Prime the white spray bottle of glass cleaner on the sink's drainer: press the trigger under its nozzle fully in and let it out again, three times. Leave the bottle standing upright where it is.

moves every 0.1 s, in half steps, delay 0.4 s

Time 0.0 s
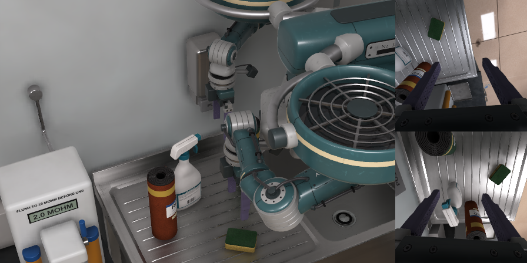C540 R515781586500600500531500405080e545715632 L524779515500600500531500405080e541722462

hold
R499506498500506500500
R496514493500516500500
R493522486500526502500
R490528481499534504500
R489534479499540506500
R489536479500542508500
R488534481500540510500
R486534480501538513500
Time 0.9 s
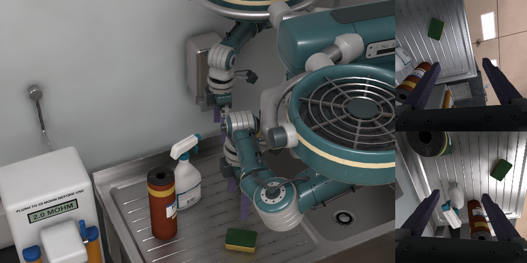C540 R514784585499600500519500402080e544718631 L524779515500600500531500405080e541722462

R486532482502538517500
R486532482504538519500
R487530485505536522500
R487528487509532525500
R486524489510530525500
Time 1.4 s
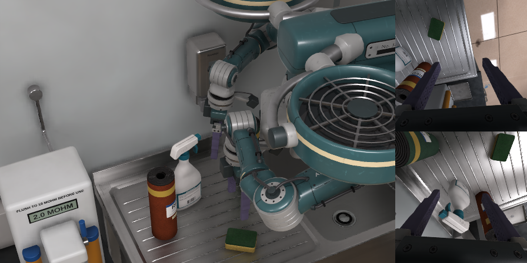C540 R510793580492600502485500401080e546730626 L524779515500600500531500405080e540722462

R486522490512528528500
R485520492516526528500
R487518495517524531500
R487516495519522531500
R488514499521520532500
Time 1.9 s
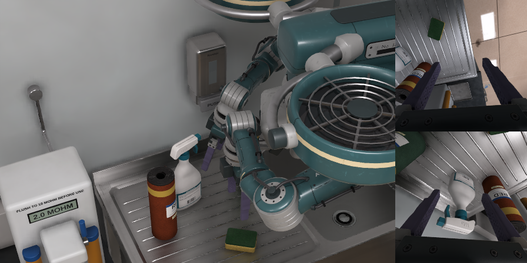C540 R507800576474596513457500410080e551742617 L524779515500600500531500405080e540722462

R488510499524516530500
R489506502524514530500
R489504502526512531500
R489502504526510531500
R489502504528510531500
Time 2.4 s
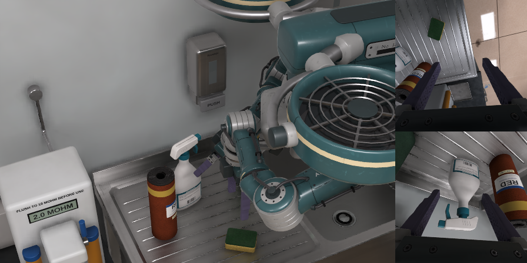C540 R505804575457585531441500419080e555751606 L524779515500600500531500405080e540722462

R491500504528508531500
R491498504528506531500e519514447
R493496504528506529500e524512444
R495496505528504527500
R493494504528502529500
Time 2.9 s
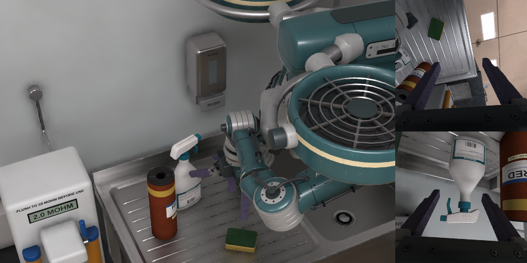C540 R502805576441559555432500426080e556756594 L524779515500600500531500405080e540722462

R492494506528502527500
R493496504525502526500
R495496503522502522500
R497496503517500516500
R499496504510500509500
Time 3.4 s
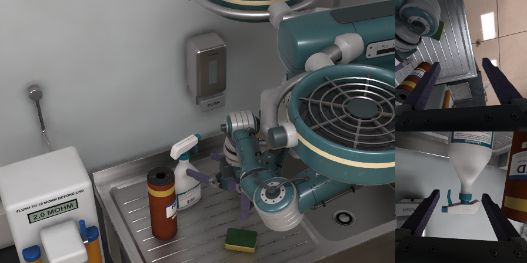C540 R500804577432527568430500429080e559759581 L524779515500600500531500405080e540722462

hold
hold
R497502503500500500494
R484502515500502498500
R468502529500504498500
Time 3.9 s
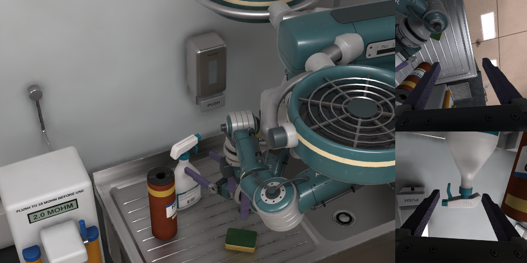C540 R499803577430507571429500429080e556758570 L524779515500600500531500405080e540722462

R457502541
R456500545
R466500539
R475500527
R487500513
hold
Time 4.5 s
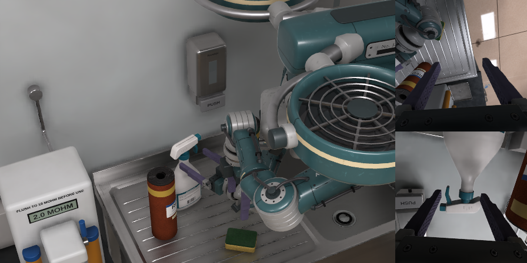C540 R493803582431507572428500431074e553758572 L524779515500600500531500405080e541722462

R500500500
hold
hold
R500500500500500500467
hold
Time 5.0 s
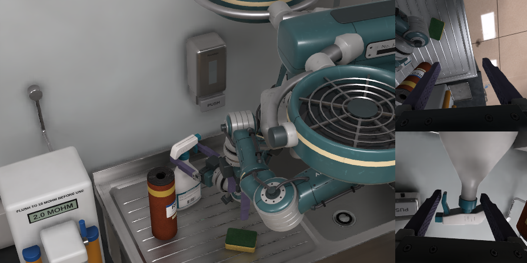C540 R488803588431507572428500431074e550758576 L524779515500600500531500405080e541722462

hold
hold
hold
hold
hold
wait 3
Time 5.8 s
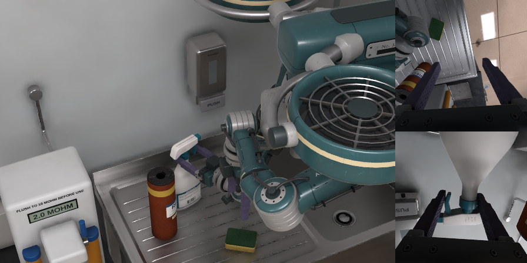C540 R488803588431507572428500431055e550758576 L524779515500600500531500405080e541722462

R502500500502500500521
hold
hold
hold
hold
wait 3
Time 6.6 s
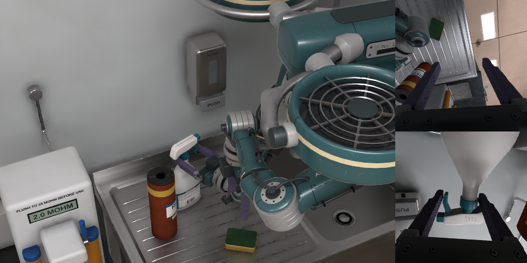C540 R488803588431507572428500431071e550758576 L524779515500600500531500405080e541722462

R500500500500500500467
hold
hold
hold
hold
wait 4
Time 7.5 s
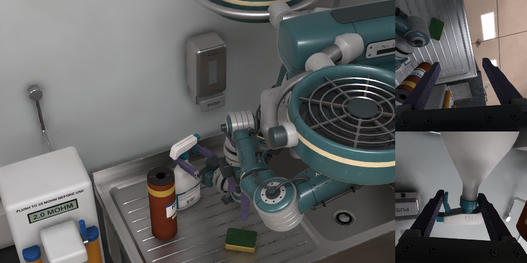C540 R488803588431507572428500431061e550758576 L524779515500600500531500405080e541722462

hold
R501498502502502499521
hold
hold
hold
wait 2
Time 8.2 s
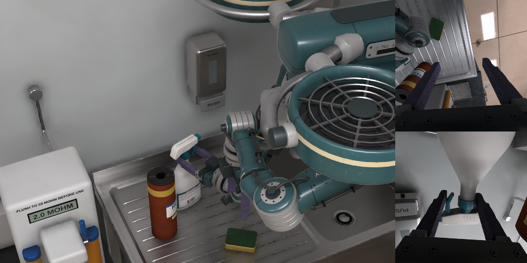C540 R488803588431507572428499431053e550758576 L524779515500600500531500405080e541722462

hold
hold
R500502500500500500467
hold
R500500500
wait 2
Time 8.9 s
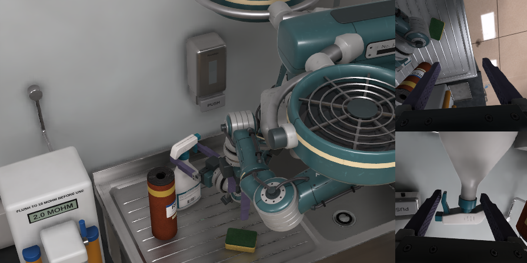C540 R488803588431507572428500431074e550758575 L524779515500600500531500405080e541722462

hold
hold
hold
hold
hold
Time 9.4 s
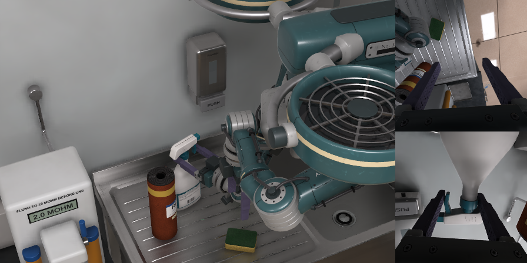C540 R488803588431507572428500431057e550758575 L524779515500600500531500405080e541722462

R501500502500500498527
hold
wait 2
R499500498
hold
hold
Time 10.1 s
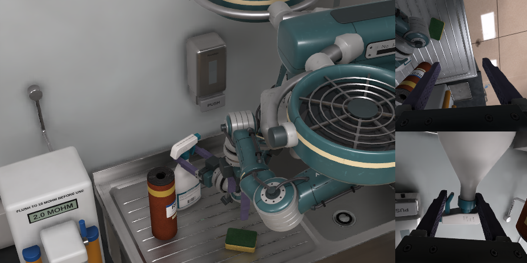C540 R488803588431507572427500431057e550758576 L524779515500600500531500405080e541722462

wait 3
R512502495
R524504485
R538504470
R546500455
R552496445
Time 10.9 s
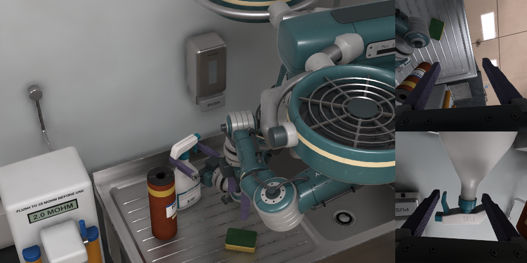C540 R488803588431507572428500431080e550758576 L524779515500600500531500405080e541722462

R555490441
R547482448
R538478460
R522482478
Re513500497
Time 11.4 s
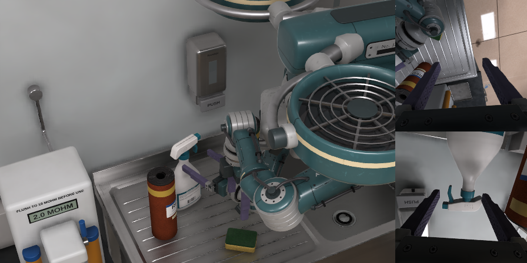C540 R499803578431508572428500431080e555758571 L524779515500600500531500405080e540722462

R500498500
hold
hold
hold
hold
